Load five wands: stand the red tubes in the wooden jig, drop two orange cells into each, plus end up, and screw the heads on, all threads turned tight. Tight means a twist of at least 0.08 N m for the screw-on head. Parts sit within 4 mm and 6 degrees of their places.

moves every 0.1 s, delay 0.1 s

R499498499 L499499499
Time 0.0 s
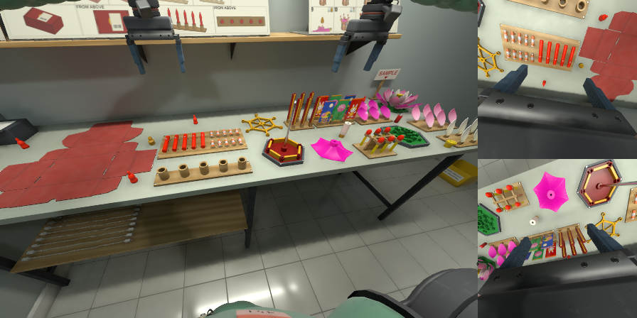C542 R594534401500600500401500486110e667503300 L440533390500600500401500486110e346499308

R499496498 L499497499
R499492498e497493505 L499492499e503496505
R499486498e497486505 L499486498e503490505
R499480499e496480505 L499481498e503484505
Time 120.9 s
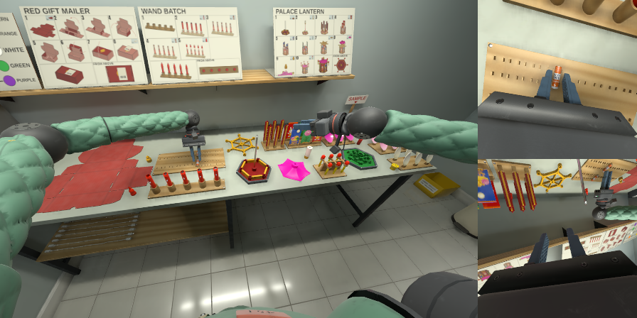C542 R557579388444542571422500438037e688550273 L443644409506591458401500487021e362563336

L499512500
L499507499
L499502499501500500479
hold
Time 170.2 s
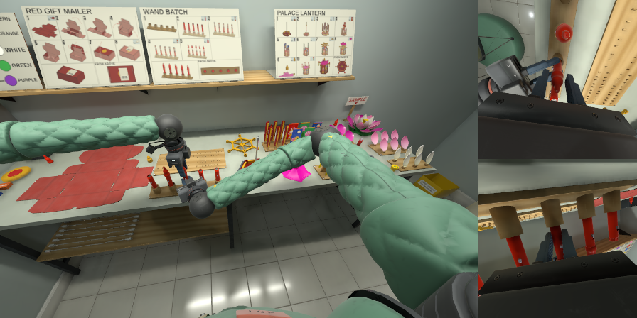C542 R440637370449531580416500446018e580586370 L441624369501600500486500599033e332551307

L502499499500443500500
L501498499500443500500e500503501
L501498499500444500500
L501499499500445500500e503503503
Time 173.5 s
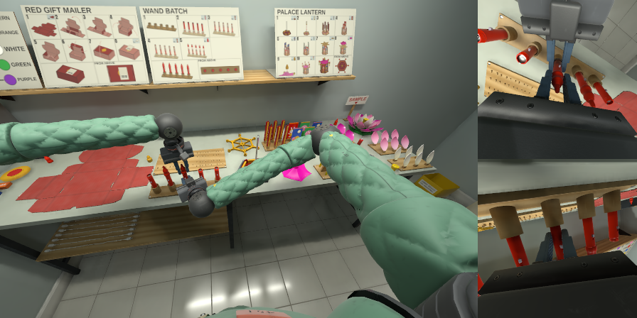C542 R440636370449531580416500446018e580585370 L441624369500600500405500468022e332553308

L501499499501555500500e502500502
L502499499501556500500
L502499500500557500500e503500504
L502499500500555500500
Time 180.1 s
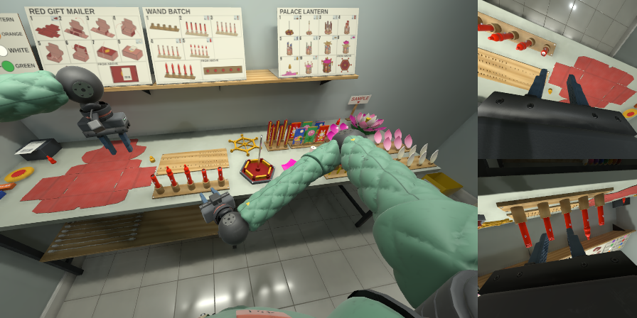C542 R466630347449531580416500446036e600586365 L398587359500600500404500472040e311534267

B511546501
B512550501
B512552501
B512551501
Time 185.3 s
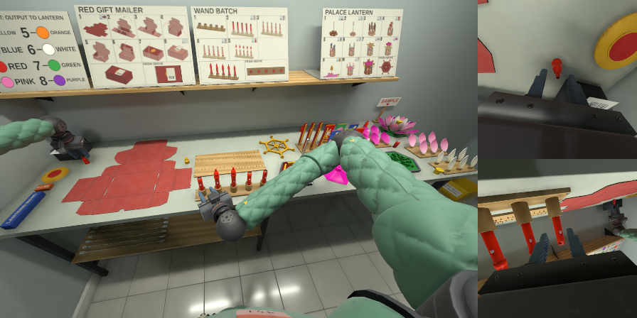C542 R465631349449531580415500447036e600587365 L289644415488598515404492473040e317555284

L502518499488500490500
L503514498495500496500
L501506497
L500500498500500501460
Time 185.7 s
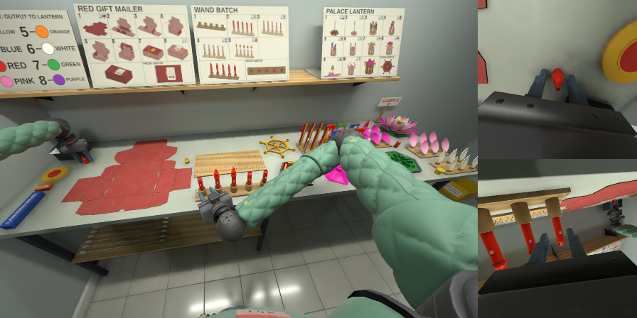C542 R465631349449531580415500447036e600587364 L289652415500600500403500474040e325562296

L501497499
hold
hold
hold
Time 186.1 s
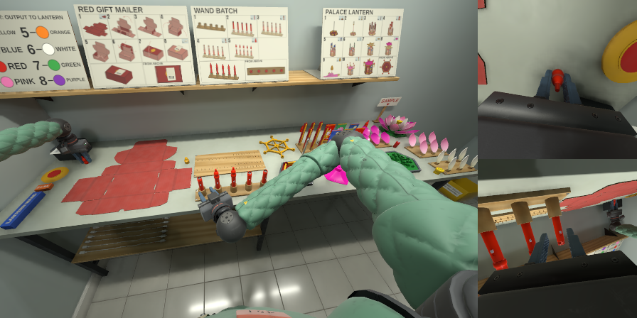C542 R465631349449531580416500447036e600587364 L289652415499600500403499474023e325562297

hold
R500499500 L501497499
R497501505 L501491499504500503500e501497502
R493504512 L501484499509500507500
R490505517e494496503 L500472498515499512500
R488507519501500499500e492496505 L503466497519499515500
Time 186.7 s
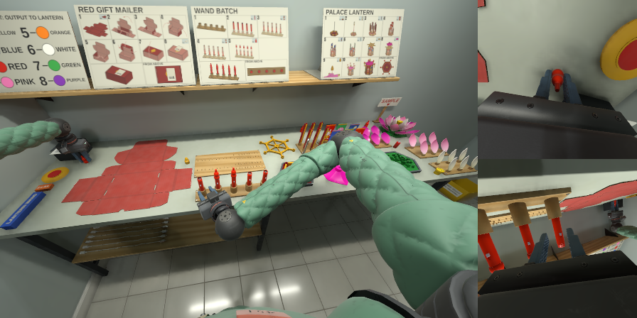C542 R464633352449531580416500447036e600587364 L289650415494600506404496474023e322560292

R489505518e492496504 L513467495516498511500
R492504515500500500500e495498502 L526475492511496506500
R496502509 L542484488505493500500
L554487483501490496500e497495492
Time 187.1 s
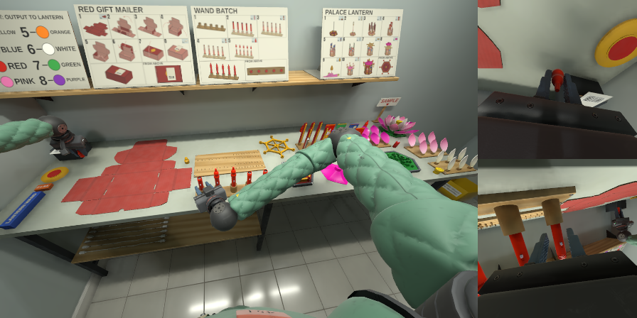C542 R459635360449531581416501447036e597585366 L294637414478594527406487468023e314552276

L561489480499488494500e499495496
L562488480499488494500e500496499
L564490479499488494500e501498502
L563489479499488494500e502496505
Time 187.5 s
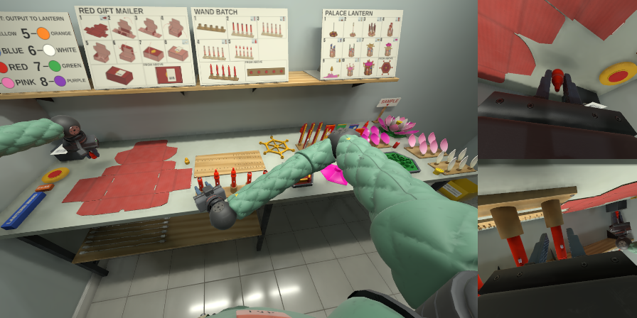C542 R458636361449531580416500446036e597586366 L318633406480595525412494453023e311550270

L563489479498488494500e503497508
R501499499 L563489479498488494500e504498511
L563490480498487494500e505498514
L563490479498487494500e506498516
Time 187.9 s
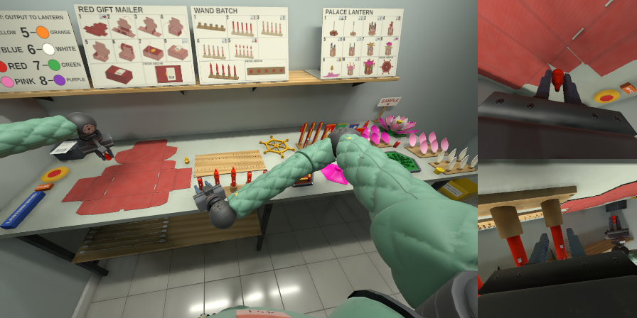C542 R458636361449531580416500446036e597585366 L344629397483596521421500438023e311547269

L564489479498488495500e507497518
L564488479498488495500e508497520
L563489480497487495500e509498523
L563490480497487495500e511497526
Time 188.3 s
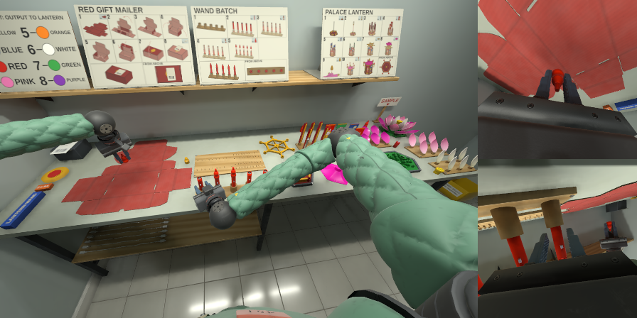C542 R458636361449531580416500446036e596585366 L370625389487598517434504425023e313545274

L564490479497488495500e512496527
L564489479498488495500e515497530
L564488480498487496500e515497531
L564488480497487496500e518495534
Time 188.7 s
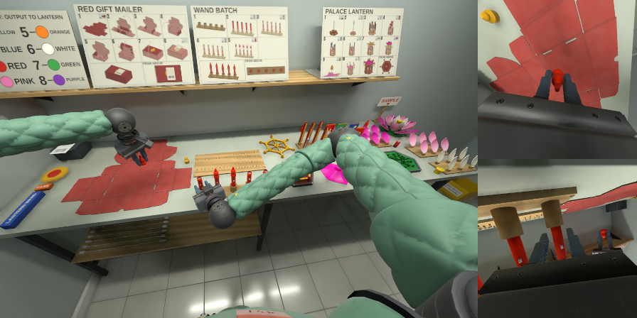C542 R458635361449531580416500446036e596585366 L396620380491599511450505414023e317543283

L564489479497487496500
L563489480497487496500
L563489479497487496500e525495538
L564489479497487496500
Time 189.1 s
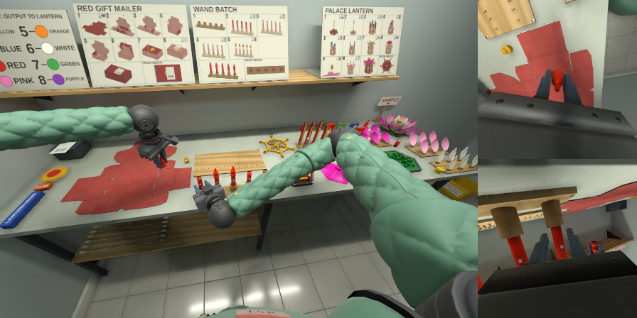C542 R458635361449531580416500446036e596585366 L423616371494600506468504405023e324540296

L562489480497488497500
L560490480497488497500
L549492484498490498500e528497532
L537497488498493498500
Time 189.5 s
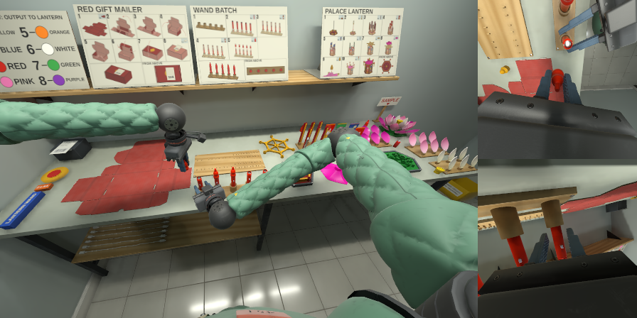C542 R458635360449531580416500446036e595585366 L449612362498600501486501401023e336538311

L521504493499496498500
L508511496
L501509498
hold
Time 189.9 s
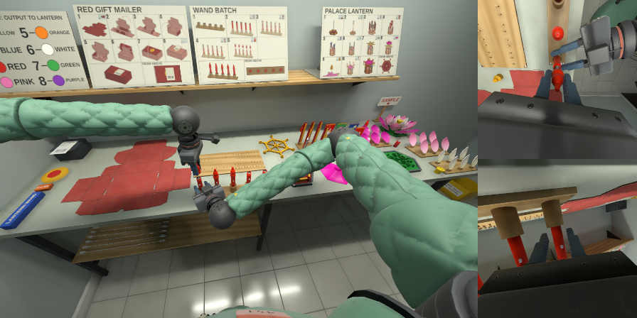C542 R457636360449531580416500446036e595585366 L458614359500600500493499400023e341539318

hold
hold
R501499499500500500464
hold
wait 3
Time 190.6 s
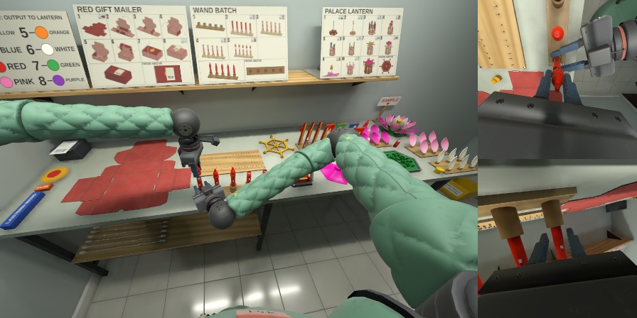C542 R458636360449531580416500446036e595585366 L458615359500600500493500400023e342540318

hold
hold
hold
hold
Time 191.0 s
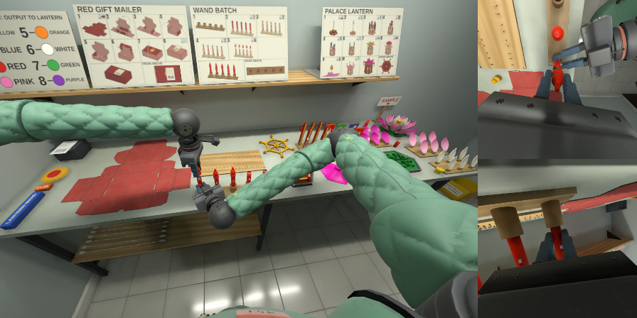C542 R458636360449531580416500446018e595585366 L458615359500600500493500400023e342540318

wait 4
R500498499
hold
hold
hold
L501505500500500500506
L500511500
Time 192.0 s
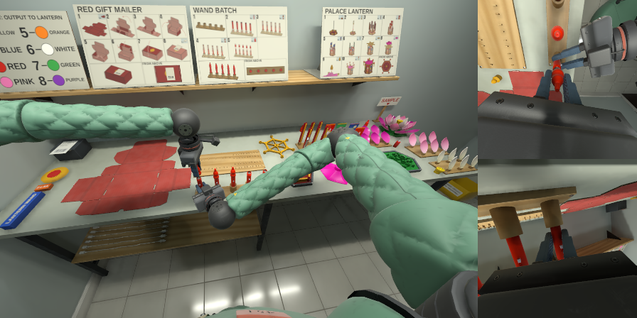C542 R457635360449531580416500446018e595585366 L458615359500600500493500400023e342540318

L499513499501500501500
L499512499
L501510499
L501507499
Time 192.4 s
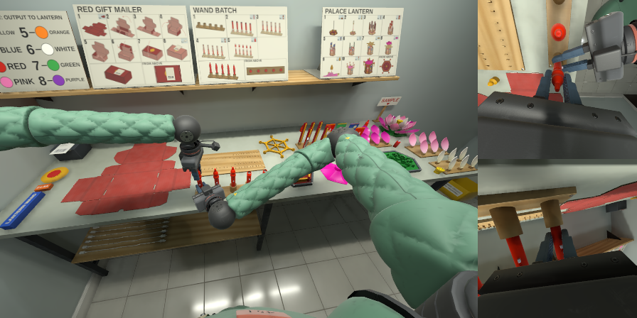C542 R457635360449531580416500446018e595585366 L458621359499600500493500400023e342543318

L501503499
L501502499500503500500e501501502
L501502500500522500500e501501502
L501502500500544500500
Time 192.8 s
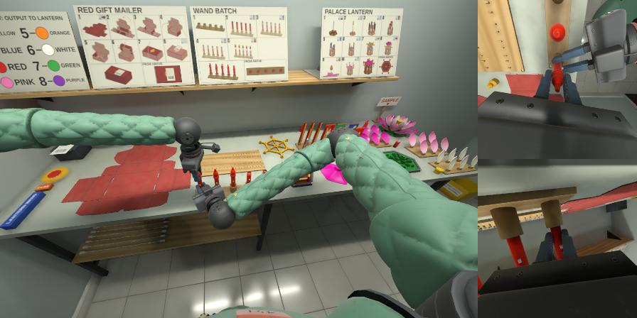C542 R457636360449531580415500447018e595586366 L458623359500600500488500401023e342544318

L501502501500555500500e502503502
L502502501500556500500
L502502501500557500500e503502503
L502502500501557500500
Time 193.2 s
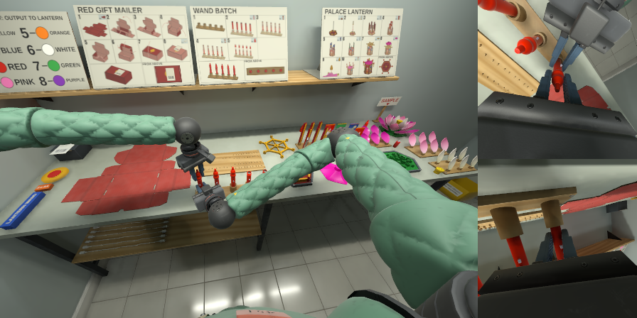C542 R457636361449532580415500447018e595585366 L458623360500600500421500439023e342543319

L502501500501556499500e503502502
L502501500500557500500
L503501500500556500500
L503501499500558500500e504503504
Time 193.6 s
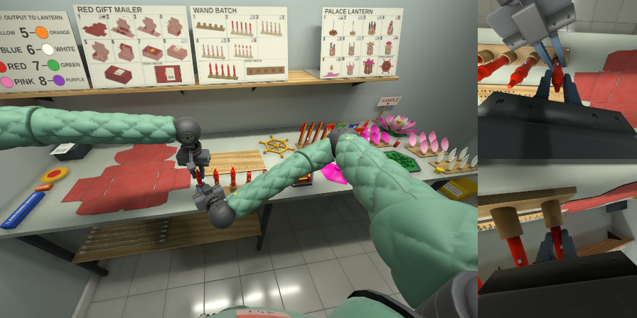C542 R457636361450532580415500447018e595585366 L458622360500600500401500516023e342542319

L503501499500557500500
L503501499500557499500e503502503
L502501499500557499500
L502501498501557499500e502502502
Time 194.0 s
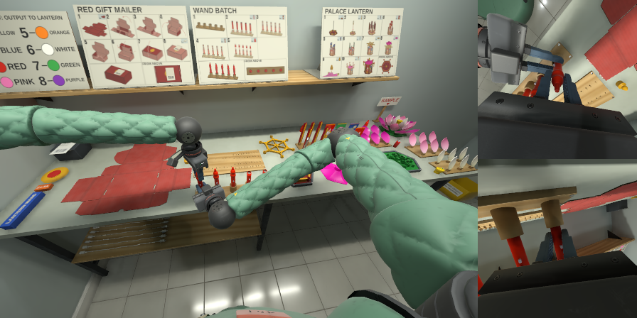C542 R458636361449531580415500447018e595585366 L459623360501600499445501584023e343542319

L502501498501556500500
L502501498501556500500
L502501498500556500500e502503503
L501501498500558500500
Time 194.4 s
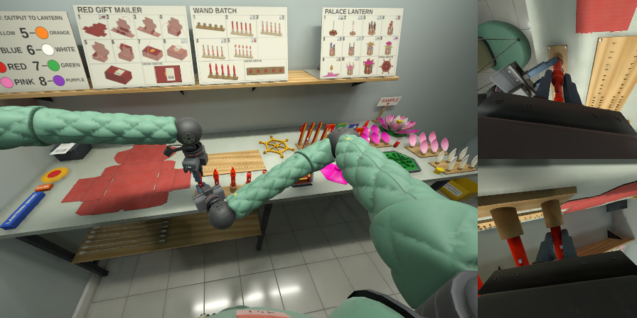C542 R457636361449531581415500447018e595586366 L459623359500600499525501597023e343542319

L501501498501557499500e501501501
L501501498500556499500
L501501498500556500500
L501501499500557500500e501503502
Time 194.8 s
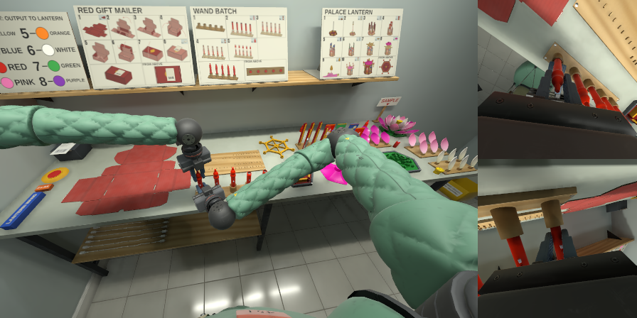C542 R458636360449531581415500447018e595586366 L459623359499600499588501547023e343541319

L501501499500556499500
L501501499500557499500e501501501
L500501499500558500500
L500500499500556500500
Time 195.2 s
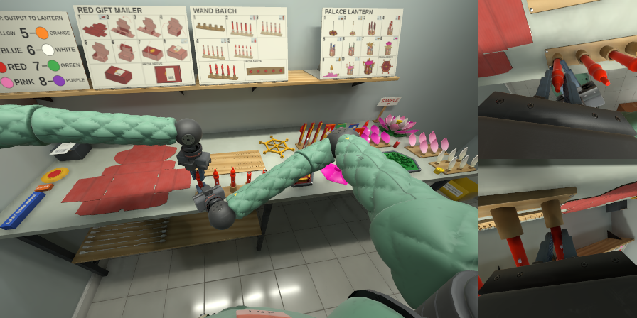C542 R458636360449531580415500447018e595586366 L458623359499600500594501467023e343541319

L500500500500555499500e500502500
L501500500500539499500
L501500499500519500500
hold
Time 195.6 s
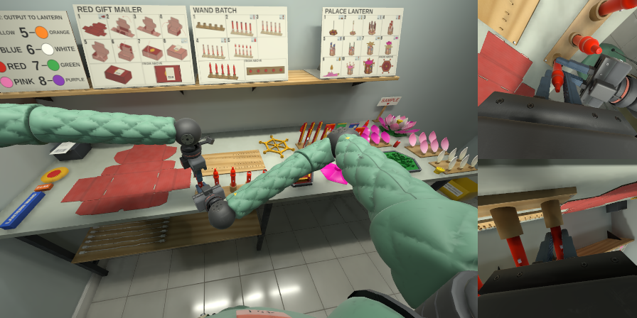C542 R457636360449531580415500447018e595585366 L458623359499600500555500416023e343540319

hold
L501500499500500500510
hold
hold
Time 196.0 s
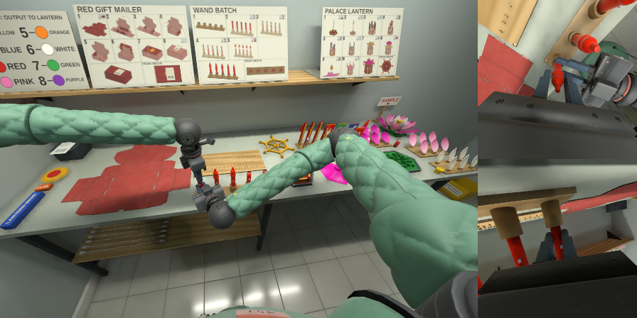C542 R457635360449531580415500447018e595585366 L458623359499600500553500415033e343540319

hold
hold
L501498499500484500500
L502498499500461499500
L502498500500447499500e500504501
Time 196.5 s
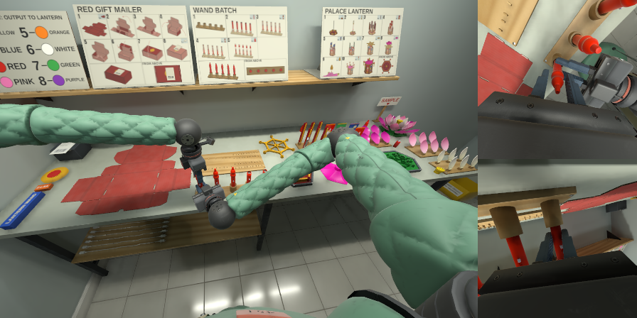C542 R457635360449531580416500446018e595585366 L458623359499600500560500420033e343540319

L502498500500444500500
L502498500500445500500e503502503
L502498499500444500500
L501497500500443500500e502502502
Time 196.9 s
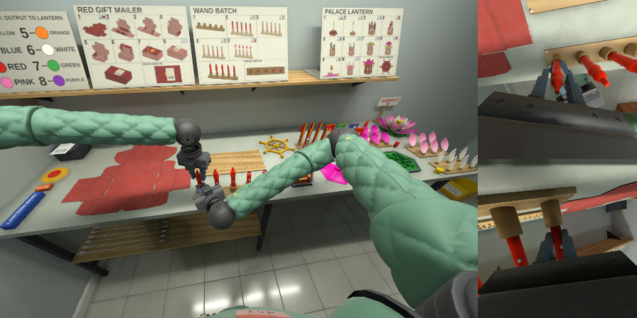C542 R457636360449531580416500446018e595585366 L458624359500600500599499487033e342541319

L501498499500443500500
L501499499500443500500e502503502
L501499499500444500500
L501498500500445500500e502503502
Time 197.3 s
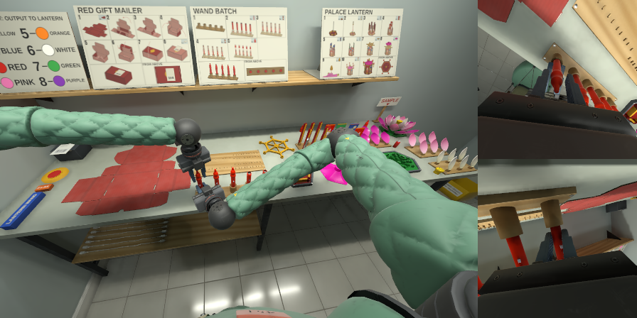C542 R457636360449531580416500446018e595586366 L458624359501600500576499565033e342542319

L501499499500445500500
L501499499499444500500e501503502
L501499499499444500500
L501498499500445501500
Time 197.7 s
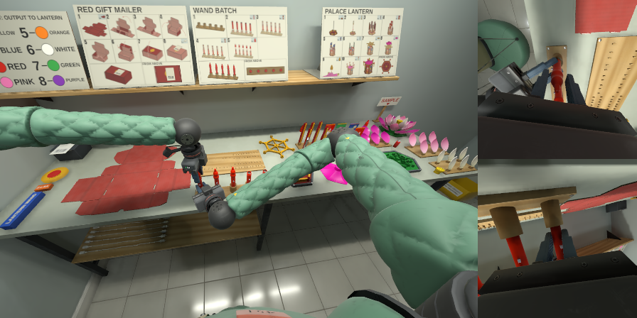C542 R457636360449531580416500446018e595585366 L458623359501600500503500600033e342542318

L501499499500444501500e503503503
L501499499500444500500
L501499499500444500500e502503502
L501498499500443500500
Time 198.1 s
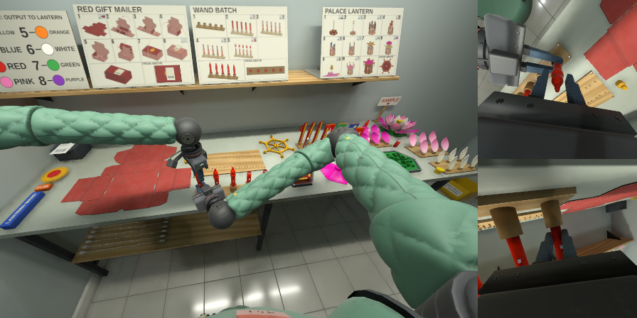C542 R457635360449531580416500446018e595585366 L459623359500600500430500571033e342542319

L501498499500444500500e501503502
L501499499500444500500
L501499499500444500500e502502502
L501499499500444500500
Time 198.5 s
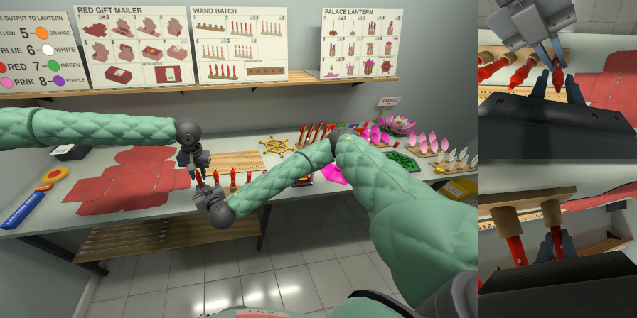C542 R457636360449531580416500447018e595586366 L459623359500600500400500495033e342543319

L501498500500445500500
L501499499500444500500e501505502
L501499499500443500500
L501498499500443500500e502503502
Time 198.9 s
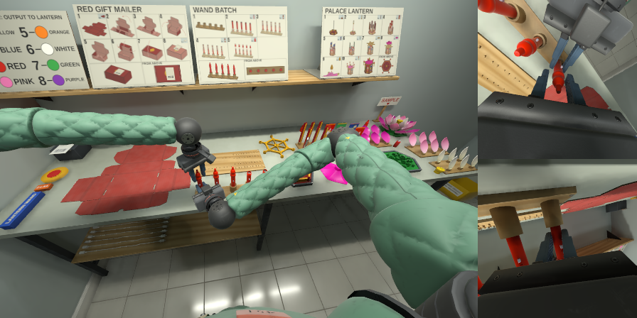C542 R457636360449531580416500446018e595585366 L458623359500600500436500424033e342543319

L501499499500454501497
L501498499500476501500
hold
L501498499501500500497
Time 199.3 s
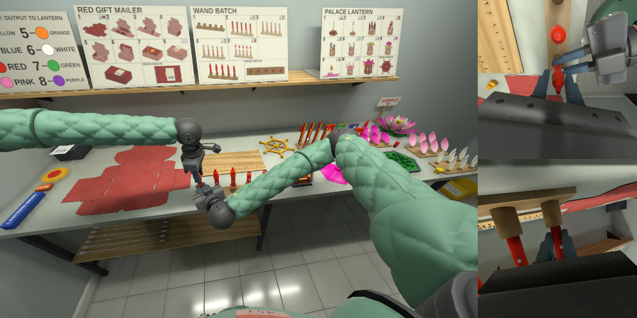C542 R457636360449531580416500446018e595585366 L459623359499600499493499400030e343544319

hold
L501499499500500500497
hold
L501499500500500500497
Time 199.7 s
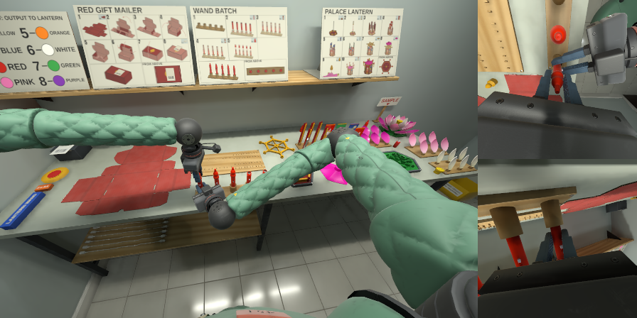C542 R457636360449531580415500447018e595585366 L459623359499600500493500400024e342544319

hold
L501499499500500500497
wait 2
L501499499500523500500
L501499500500546500500e502500502
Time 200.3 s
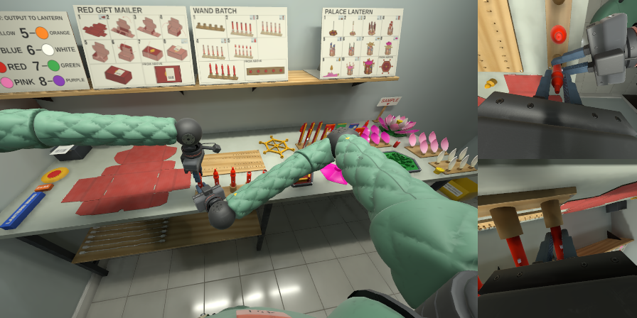C542 R457636360449531580415500447018e595585366 L459623359500600499493499400024e342544319

L501499500500556500500
R501498499 L501499500501556500500e500500501
L501499500501555500500
L501499500500556500500
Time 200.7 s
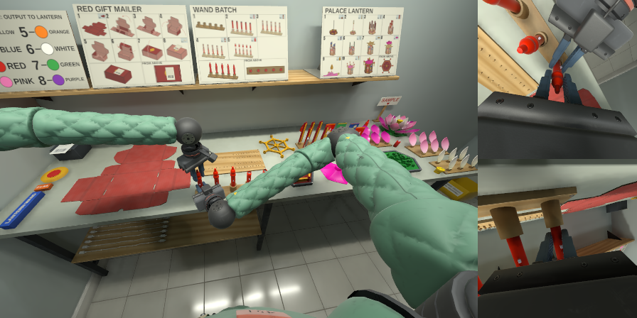C542 R457636361449532580415500447018e595585366 L458623359499600500428500431024e342543319

L501500500500556500500e502502502
L501499500500556500500
L502499500501557500500e502501502
L502499500500557499500
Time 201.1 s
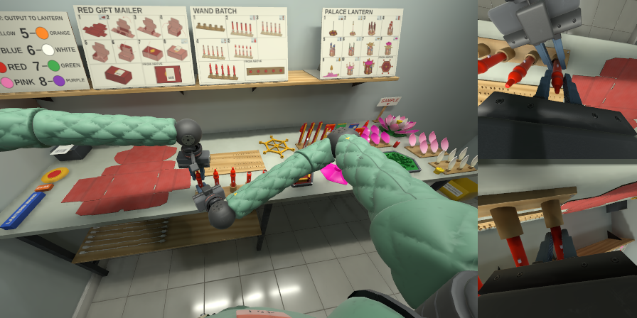C542 R457636361449531580415500447018e595586366 L458624359499600500400499506024e342543319

L502499500500556499500e503500502
L502499500501555500500
L502499500501556500500
L502499500500556500500e501502502
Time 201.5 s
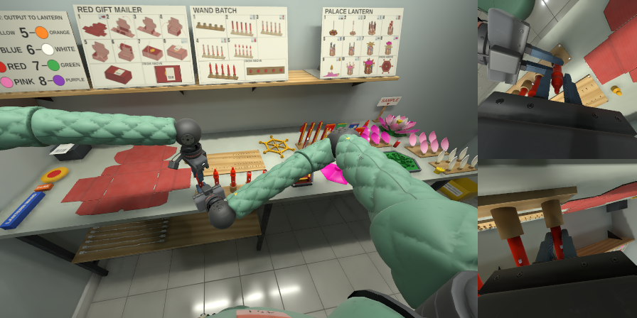C542 R458636361449531580415500447018e595585366 L458623359500600500438500578024e342542319

L502499500500557499500
L502499499500557499500e502500502
L502499499500556500500
L502499499501555500500
